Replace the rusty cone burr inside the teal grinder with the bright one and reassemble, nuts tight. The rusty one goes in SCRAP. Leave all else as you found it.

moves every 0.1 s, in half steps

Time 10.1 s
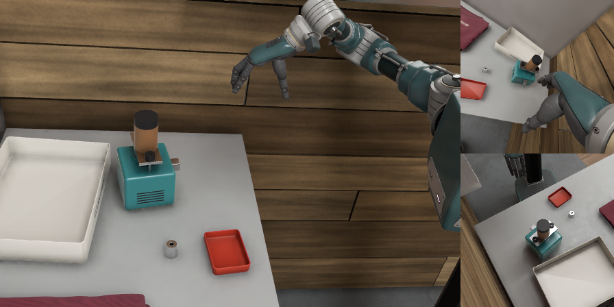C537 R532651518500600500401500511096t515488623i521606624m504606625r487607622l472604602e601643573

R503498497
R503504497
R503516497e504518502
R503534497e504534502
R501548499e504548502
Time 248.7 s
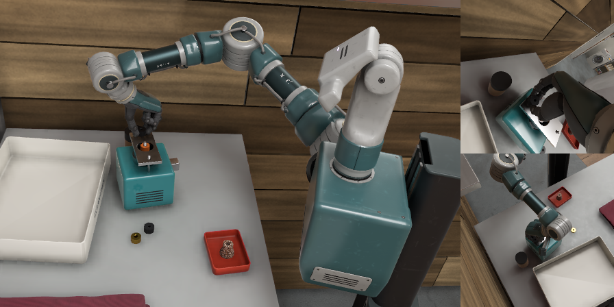C537 R462695532500600500585500553017t513529624i524561625m506560625r490543556l478542551e521633535

R497500500501620499500t507517496i497487496e460504464
R499500501500620500500e472508477
R497500503500620500500
R497500503500620500500t508516495m500497499
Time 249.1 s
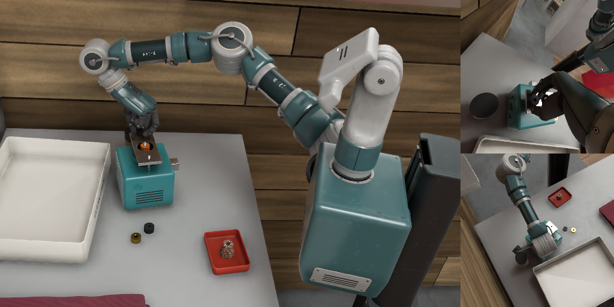C537 R461695532500600500597500474017t513530624i524562626m506561625r490543556l478542551e515634531

R498500504500622500500
R498500504501622501500
R498500504501620501500
R498498504501620501500t507514496e579512566
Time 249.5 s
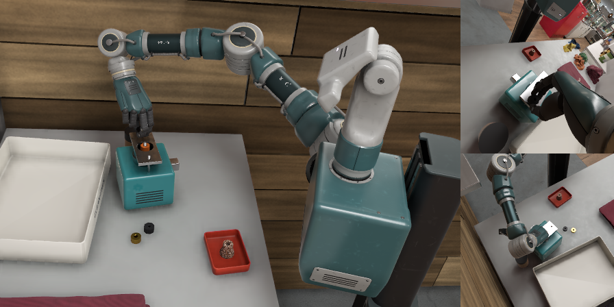C537 R461695532501600501548500412017t515530624i524563626m506561625r490543556l478542551e523637539

R500498506500620500500e597520570
R501498504500622500500t504511497i498489496m500497499
R503498506501622501500t501504499i499496499m500499500
R503498503500614503500t499500500i499500500m500501500e609518548
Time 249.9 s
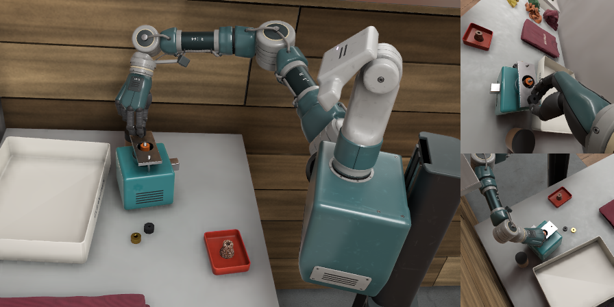C537 R461695533502600501468501405018t515530624i525564626m506561626r490543556l478542551e543639551

R503496500500574503500t499498500i500501500m500502500
R503496500500524503500t500498500i500501500m500502500
R500498497503460503500t501497500i500501500m500502500
R500498494500414503500t500495500i499505499m500506499r500499502l500499501
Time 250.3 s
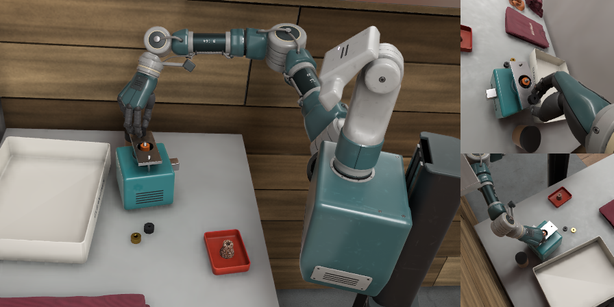C537 R461695533501600501464501407024t515527624i525567627m506565626r490543556l478542551e549641554

R502498493500386503500t500497500m500507499
R503498494500382503500i499503499r500500505l501498505
R506498494500380503500i500500499m500501500r500499504l501499503e397498441
R507498496500382500500i500499500r500499507l501499506e407494437
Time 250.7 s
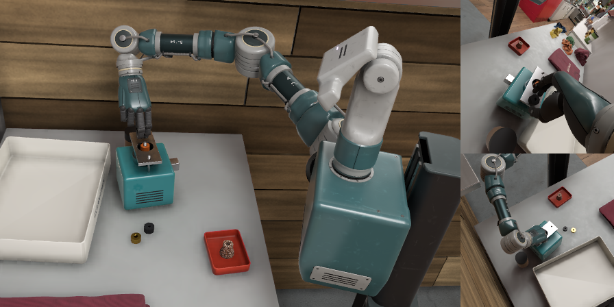C537 R461695533499600500543500410031t514525624i524570625m506570625r490541561l478540555e530642545

R506498497500384500500e421496440
R504500499500388500500r500499504l500499504e436482442
R503500500501386501500r500500502e452456441
R504496502501384501500e467450451
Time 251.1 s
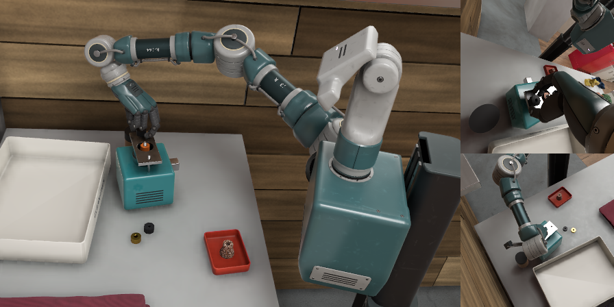C537 R462695533499600500594500466030t514524624i524570625m506570625r490540566l478539559e517637534

R506496500501382501500
R504498502501382501500
R503500500501380501500e517466500
R501500499499380501500
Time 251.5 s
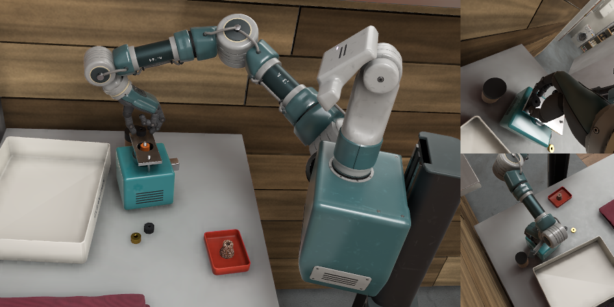C537 R462695533500600500589500546030t515524624i524570625m506570625r490541566l478539560e518629531

R502498496499380501500
R503498497499382501500
R501498499500382503500
R500500497500382503500e572512556
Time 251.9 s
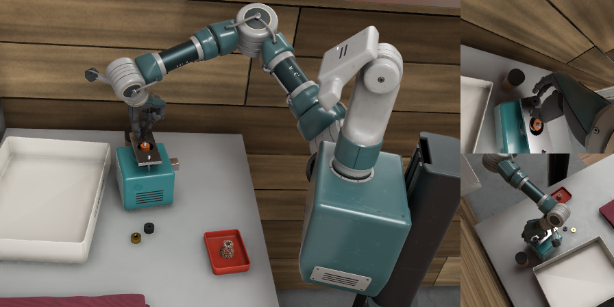C537 R462695533500600499527501596030t515524624i524570625m506569625r490541566l478539560e528624537

R500500497499382501500e582542569
R500498497499382501500t500501500i500498500m500499500
R499498499500382503500t500504500i500495500m500495500e596562566
R499496499501382504500i500495500
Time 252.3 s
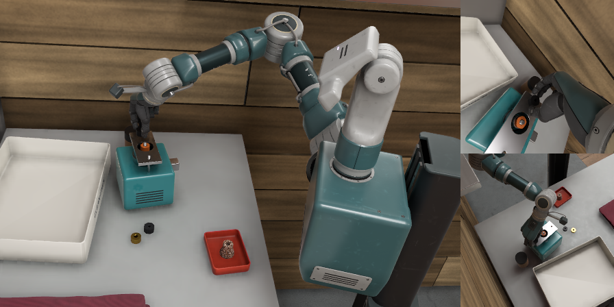C537 R461695533500600499448501586025t515526624i524567626m506567625r490541566l478539560e545633550

R499498499500384503500t500504500i500495500m500495500
R499498499500386503500t500499500i500494500m500495500
R497498500498418504500i500494500m500495500
R499500501498460504500i500499500m500495500
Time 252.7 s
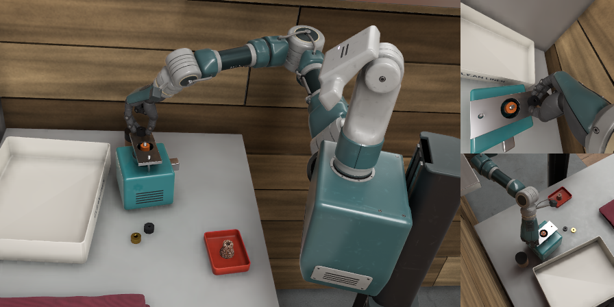C537 R461695534500600500407500536021t515525624i524562626m506561625r490541566l478539560e561642557

Rm500495500
R500498497500500500500m500495500
Rt500507499i499495499m500499499
Rt501514497i499491498m500496497r500500497l501501498
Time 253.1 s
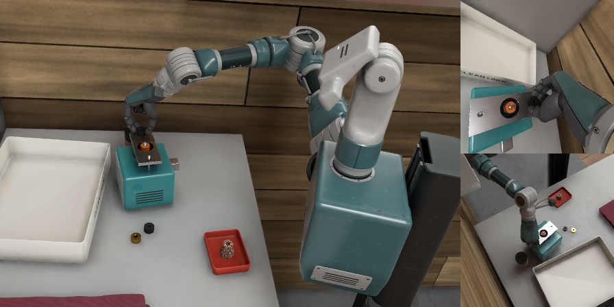C537 R461695534500600500406500534020t515525624i524561626m506559626r490541566l478539559e562643557

R503500497500514500500t502520495i499489497m500493496
R504500499500554497500t501515496i499493497m500495497r500500497l501501497e469498494
R504502499500594497500t501512497i499494498r500500497
R506502500500616497500t501512497i498493498r500500497l500500498
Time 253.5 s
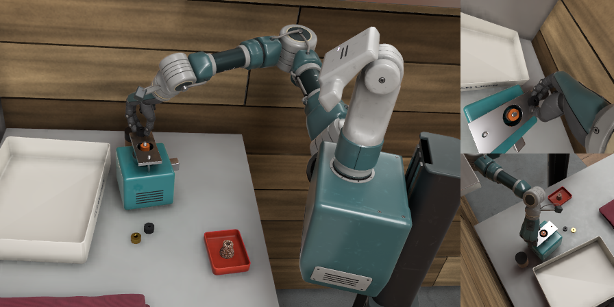C537 R461695534500600499429501570018t514527624i524560625m506559625r490541562l479540556e556642556

R506500500501620499500t502514497i498492498m499494498r500500497l500500498
R506502500502620496500t503516496i498491497m499493497r500500497l500500498e399462452
R506502500502620496500t503517495l500501498
R506500500503620497500r500501497l500501498e412480448
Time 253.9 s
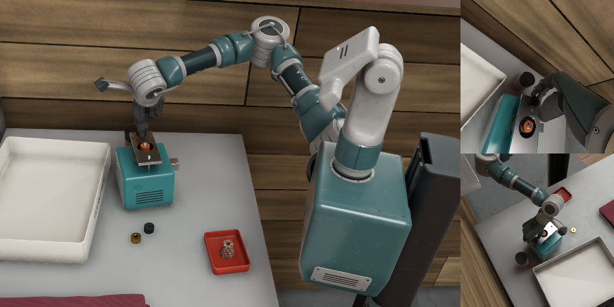C537 R462695534500600499503501600017t514526624i524559625m506558624r490541559l479540554e537635548

R507502499501620499500t503518495l500501498e422492450
R507502499500620497500t503518495l500501498e431484447
R506500497500620497500r499501499
R506500497501620499500e446502458
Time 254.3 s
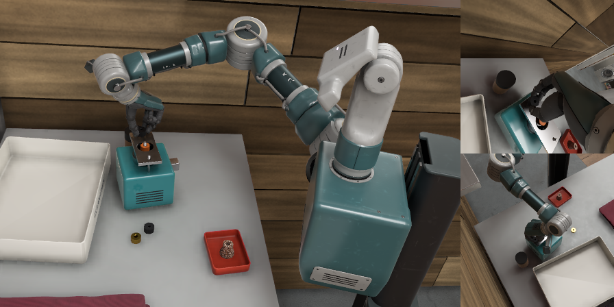C537 R462695533500600500575500566017t514526624i524559625m506558624r490542557l478542551e523633538

R504502496501620499500e457500461
R503500497501620499500e465498467
R502500496500620500500e476508481
R500500497500620500500
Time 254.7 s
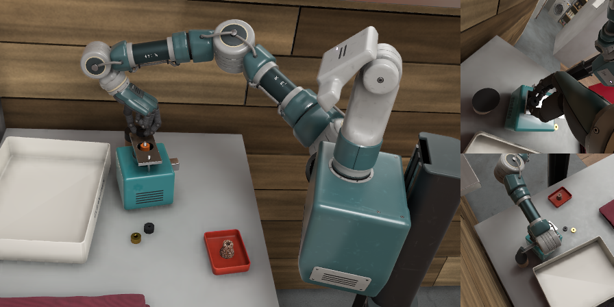C537 R462695532500600501600500490017t514526624i524559625m506558624r490542556l478542551e516633532

R500500497500620500500
R500500497500620500500t505518495m500494498r500501499
R499500499500620500500
R499500499499622501500
